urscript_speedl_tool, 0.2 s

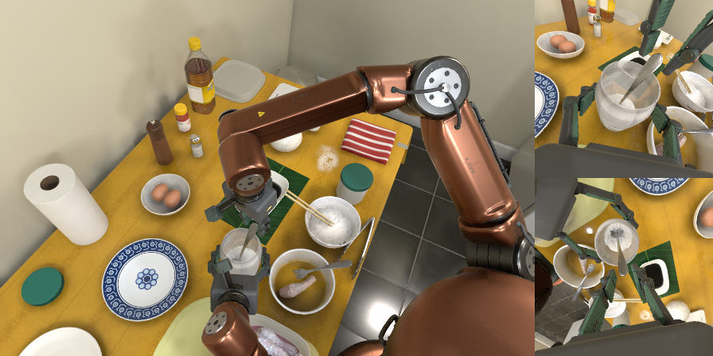R 1 741 372, 7 99 9, -77 0 64, 35. L -31 829 334, 4 57 82, 100 -1 -4, 99. Camera 928, 3 83 56, 100 -4 0

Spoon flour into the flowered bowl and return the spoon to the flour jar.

speedl(in_tool([0.006, -0.002, 0.019, 0.00, 0.00, 0.00]), a=5) # right
rq_move(196) # right
speedl(in_tool([0.000, 0.000, 0.000, 0.00, 0.00, 0.00]), a=5) # left
rq_move(85) # left
